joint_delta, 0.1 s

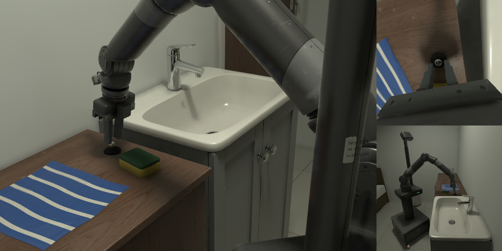R joints -44 43 -10 86 13 42 -17, 594 423 145, 13 13 -98, 71 -71 0, 26. Camera -499 395 648, 90 -15 -41, -17 -98 -3

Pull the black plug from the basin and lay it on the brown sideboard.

R500500500500500500500522
